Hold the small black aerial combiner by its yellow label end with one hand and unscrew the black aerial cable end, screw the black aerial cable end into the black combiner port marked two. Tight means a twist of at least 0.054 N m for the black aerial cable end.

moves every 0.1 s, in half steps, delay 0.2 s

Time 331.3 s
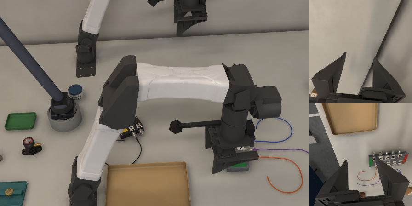C546 R526712399498600501490499600075 L512714545499600499489501599075

hold
L495500485499494498500
L489500459500486496500
L475502425501480493500
L462500394501478493500
L456494375502476490500
L455494373502474490500
L452498377503472492500
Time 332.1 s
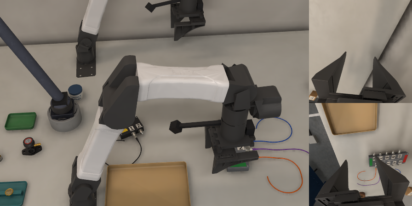C546 R526712399498600501490499600075 L508716538498600498485501599075

L450502377503472492500
L449504376502472495500
L448504372501472493500
L451502370501472493500
L455502369501472493500
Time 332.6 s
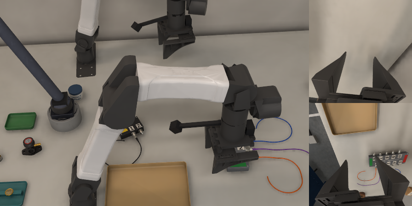C546 R526712399498600501490499600075 L496716511499600499477501597075

L456502370499472494500
L454504371499470494500
L448508377501470497500
L444510378504472500500
L443512376505472502500
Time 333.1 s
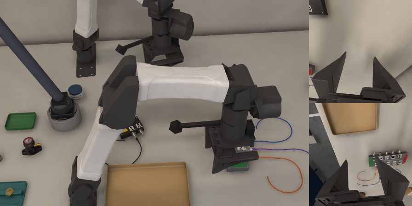C546 R526712399498600501490499600075 L486717489500600499470501595075

L446512373507474501500
L447512370504474498500
L450516364500476496500
L453530374
L458550394
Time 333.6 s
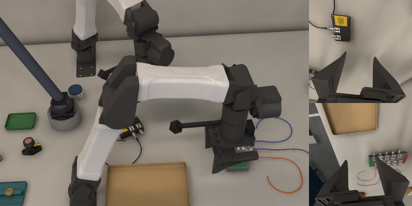C546 R526712399498600501490499600075 L474718466500600499462501593075

L470564428504488498500
L482566462504492500500
L497552484504494500500
hold
L503528501
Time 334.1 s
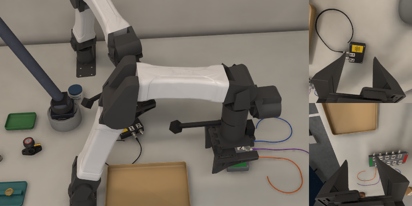C546 R526712399498600501490499600075 L465725448500600500458500591075

hold
hold
hold
L504520503
L505522496499492503500
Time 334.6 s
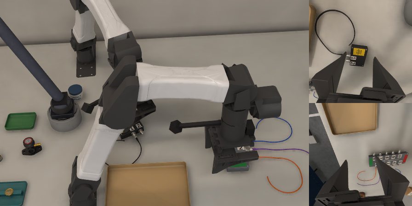C546 R526712399498600501490499600075 L465727447500600499457501590075

L505528487494488505500
L505540487493486508500
L504550489493488508500
L504552494
L501554497498494505500
L498546501501494506500
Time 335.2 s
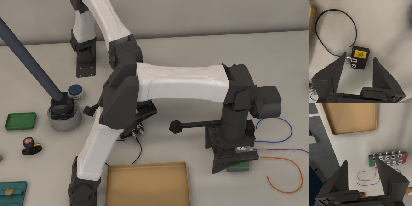C546 R526712399498600501490499600075 L465730446499600496453503588075

L498536501503496505500
L499528503
hold
hold
L499518503502496504460
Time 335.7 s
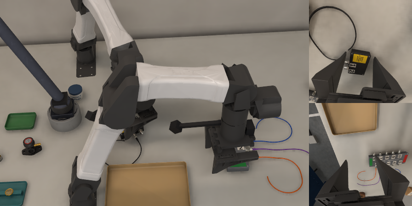C546 R526712399498600501490499600075 L465735446498600496452502588075

L499518503502496504460
L497518504502496504460
L497518504502496504460
L497518504502496504490
L498518505502496504490
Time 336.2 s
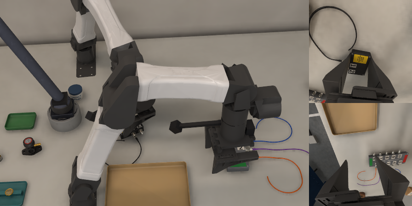C546 R526712399498600501490499600075 L465735446498600496452503588049

L498518505502496504490
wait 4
R507502532513512494460 L495476507502502504500
R511502565527524487460 L494436510497506504500
R514508598539534484468 L496408515489516501500
R509508620549540483500 L502388514474526497500
R504500633554542483500 L512390521461536492500
R501494637557542484500 L517408532451542490500
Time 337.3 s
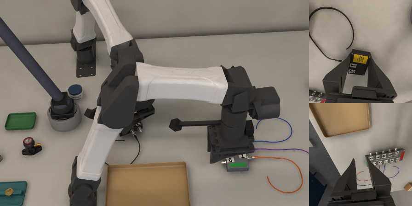C546 R526714405500600509499491600033 L465732448497600497454501589049

R495490633557542488500 L513442551454546491500
R490486631559540494500 L507470561456548492500
R484482628561538497500 L504478560456550492500
R477476624561534502500 L504474556454552491500
R468470618563532506500 L505466551451552490500
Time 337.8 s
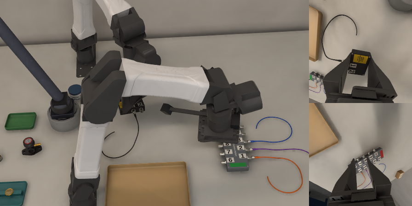C546 R523717426509593535519464591033 L467720457498597477472522593049

R462464611562528510500 L503462552448552489500
R453458605564524514500 L497466559451552490500
R445454597564520518500 L491470564453550494500
R437450590564516523500 L490472567453550494500
R428446581562512528500 L491474564453548494500
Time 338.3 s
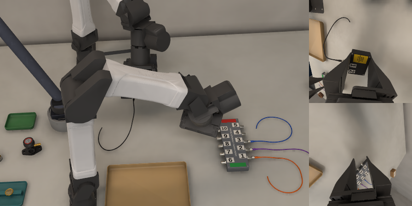C546 R514716443510579560536441572033 L469717471492590458494542591049

R421442571561508531500 L496472557456544492500
R418440564558506534500 L503472547462538494500
R411440556557502535500 L505474533469528495500
R407442556551502533500 L505478524474518497500
R409452559541502529500 L503482512
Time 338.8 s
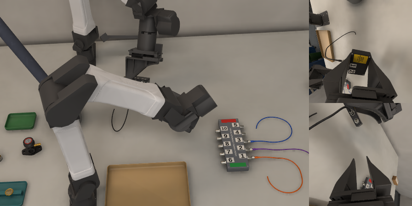C546 R499711454503559581552430549033 L471715483485581443512559580049

R415462563530504521500
R430472558519502513500
R447480547512500506500
R473486531505502502500
hold
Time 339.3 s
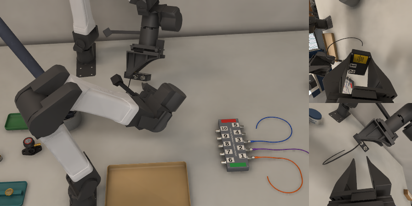C546 R480707464492543590562432538033 L472714486484577439517564575049

hold
L500490496495502503500
hold
hold
R509496518502506499500 L503494496496500502500
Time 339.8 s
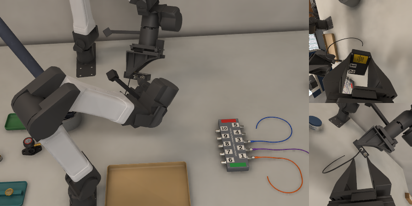C546 R479706467492542590563432537033 L472714486483577438518564575049

R516492534504508503500 L504498498499500498500
R515496550504510505500 L504500498
R514506557503510507500
R511508559503508505500
R508506554501506502488
R506502546502504499500
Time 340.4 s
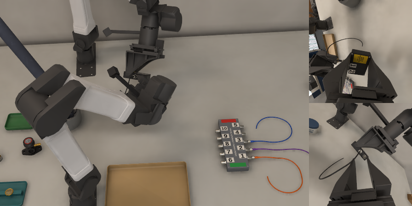C546 R478707472492541591566434536033 L472714486483577439518564575049

R507498537
R508494527503504496500
hold
hold
hold
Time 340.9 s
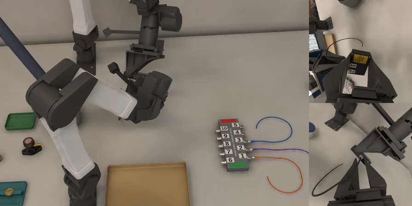C546 R477709478491542590567436536021 L472714486483577439518564575049

hold
hold
R508492512501502497497
hold
R508492512501500497497
hold
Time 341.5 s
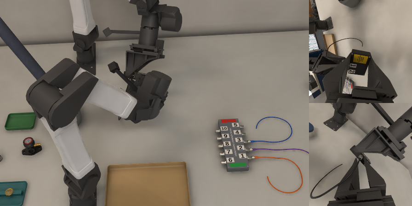C546 R477709478492542590568436536018 L472714486483577439518564575049

R507494510502500499497
hold
R507494510502502499497
hold
R507492510504502498497
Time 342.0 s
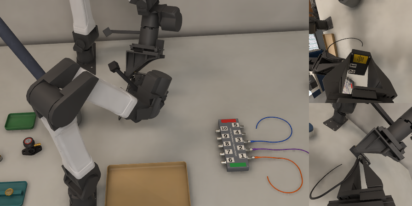C546 R477709478492542590568436536012 L472714486483577439518564575049

hold
R501504502497490488500
R485526487484472470500
R476536474473446444500
R474538464463420418500
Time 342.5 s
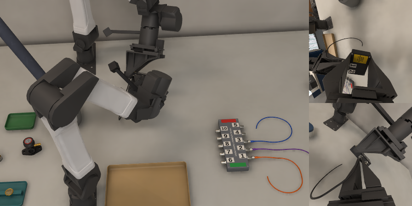C546 R477709478492542590568436536007 L472714486483577439518564575049

R479538457456400399500
R489534454453390383500
R499530456449384376500
R510524460449384369500
R520514464449386365500
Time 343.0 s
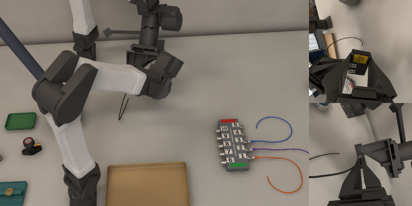C546 R477709478484562576507423564007 L472714486484577438518564575049

R527500469453388361500
R535492476454390358500
R541490485456392357500
R544486494457394354500
R546478504459396353500
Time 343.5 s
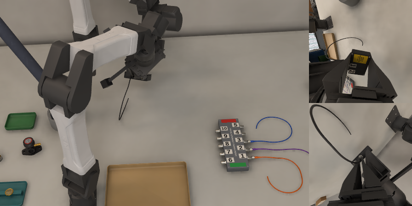C546 R477708477498583556426461555007 L472714486484577438518564575049

R543466511460398353500
R538458519467398352500
R531452527469398353500
R524444535474396353500
R515442537475396355500
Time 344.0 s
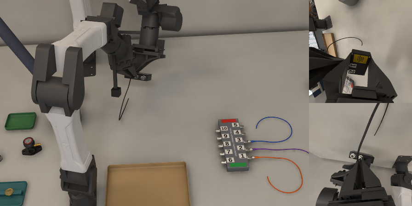C546 R477709477533583545408539496007 L472715486484578439519563575049

R508442536476396356500
R501448530479404368500
R500460524483414386500
R500474513485430414500
R502490504487450440500
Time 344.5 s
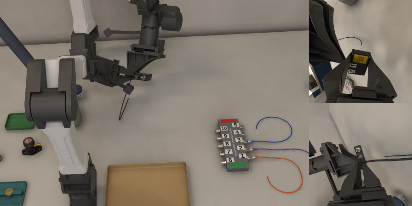C546 R477710478556556561486579440007 L472715486484578439519563576049

R499496498491468462500
R499498498
hold
hold
R498494496500496496500
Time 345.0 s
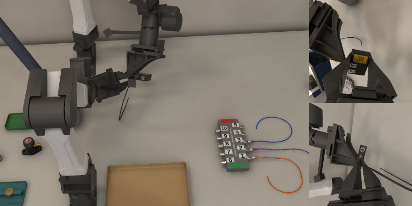C546 R478710477555545570524572435007 L472715486484578439519563576049

R497490495502498495521
hold
R497490495
hold
R500496491502504499500
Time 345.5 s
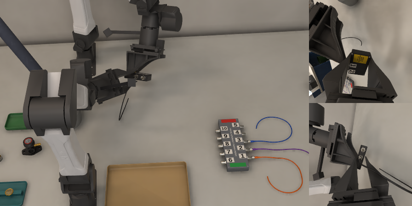C546 R477710477555544571527571435028 L472715486484578439519563576049

R501514475501522521500
R502532457501546548500
R496538451508572581500
R488526452517594605500
R480524454521608623500
R469528459522614634500
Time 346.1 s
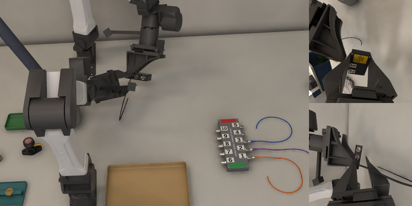C546 R477711476556550566510575435028 L472715486484578439519563576049

R462530467524616642500
R458526473523616646500
R454520482524614648500
R450512493527612649500
R453502503529610648500
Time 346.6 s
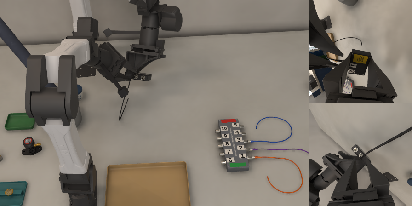C546 R477707477542577549421557477028 L472715486484578439519563576049

R457490512533606648500
R463478520538604648500
R473468526543602646500
R482460531547602644500
R490460534549600643500
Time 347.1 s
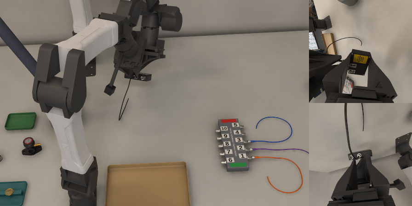C546 R476707477507585552411482541028 L472715486484578439519563576049

R496464529549600645500
R503456525550598642500
R508446525552598637500
R510444522551594631500
R507454519546586615500
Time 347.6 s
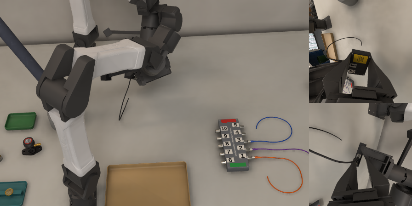C546 R478708478487569571479428566028 L472715486484578439519563576049

R506468513539572595500
R505482511527556571500
R507492510522540550497
R506496508514524529497
R504500509509512514497
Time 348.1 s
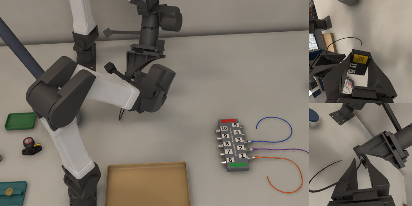C546 R477710478490547587558432544028 L472715486484578439519563576049

R504502509
R501508506
hold
hold
R496512502
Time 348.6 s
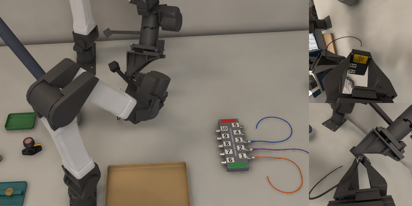C546 R477709479493541591569437534022 L472715486484578439519563576049

R496512502499502503497
R496514500497502504497
R496512500
hold
hold
R497512499496500502497
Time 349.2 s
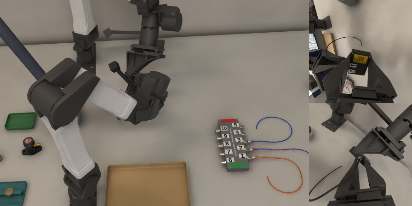C546 R478709479493541591569436533019 L472715486484578439519563576049

hold
R497512499496500502497
hold
R497512499496500502497
hold
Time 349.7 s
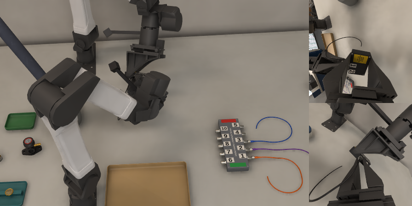C546 R478709479493541591569436534013 L472715486484578439519563576049

R498510501498502501497
hold
R498510501498500501500
R490520494490486485500
R479534484480466463500
R475542472469438435500
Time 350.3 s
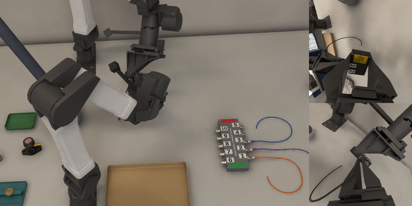C546 R477710479493541591570437534007 L472715486484578439519563576049

R475544461459414411500
R480540454453398394500
R490536452450390382500
R500532453448388372500
R511524457445386367500
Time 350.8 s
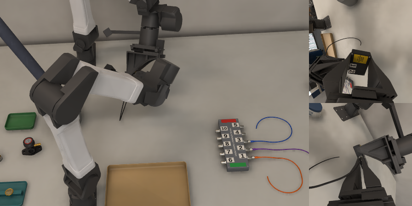C546 R477710479486554583531423556007 L472715487484578440519562576049

R522512463447388361500
R532498469450390358500
R540490477451392357500
R547488486453394356500
R549482496455396355500
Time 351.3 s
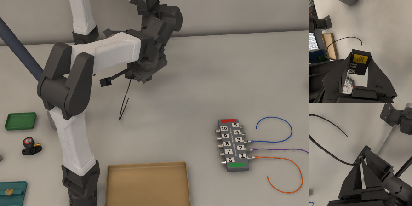C546 R477709478495580560438450561007 L473715486485578439519563575049

R550474507458398352500
R547464515461398350500
R543456524465398348500
R536446529469398348500
R529438537472398349500
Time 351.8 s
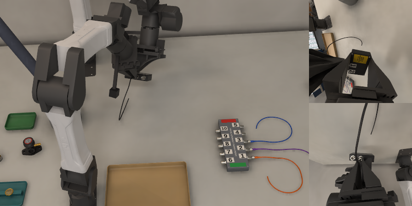C546 R477709477528585546404527508007 L473715486485578439519563575049

R518436538476398352500
R509436538477400356500
R504444531480408370500
R500454524483418391500
R501468515487436417500
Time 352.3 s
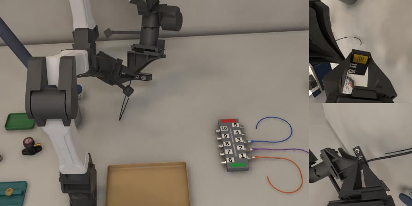C546 R478710477554562556464578448007 L473715486485578440519562576049

R502484504488456443521
R501490502494470465500
R501490502497482479500
R500486504
hold
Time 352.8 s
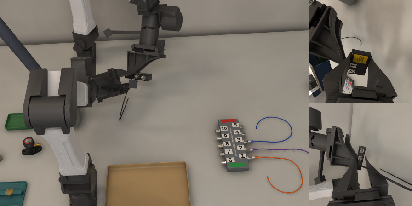C546 R479711477556545570524572434028 L473715486485578439519562576049

R499500489504512513500
R497524466503536539500
R491536453507564570500
R486530451516588599500
R478524453521604618500
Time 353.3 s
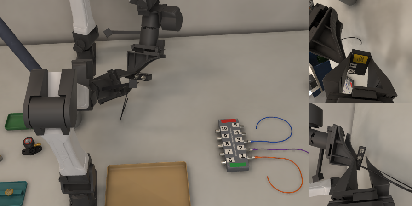C546 R478711477555546570523572434028 L473715486485578439519562576049

R470524457525614630500
R462530463524616639500
R460528468523616644500
R457522476524614648500
R452514488527612649500
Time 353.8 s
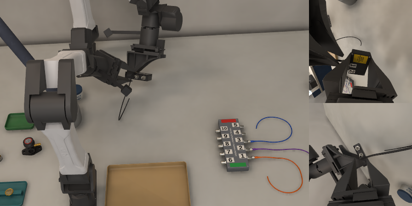C546 R477708477551567555449574457028 L473715486485578439519562576049

R450504497530608650500
R453494509531606649500
R459484517538604648500
R467474523541602647500
R475466527545600645500
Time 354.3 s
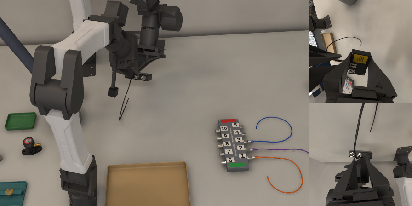C546 R477707477517585549404504526028 L473715486485578439519562576049

R485462529549600645500
R493464528549598645500
R501456526551598644500
R508446525553598639500
R509442524553598634500
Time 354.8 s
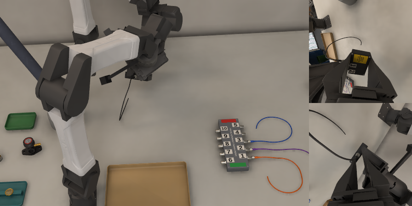C546 R478707478491575565453439564028 L473715486485578439519562576049

R509452518549588621500
R507464514542578602500
R506478513533560577500
R507490510522544556497
R506494508516528534497
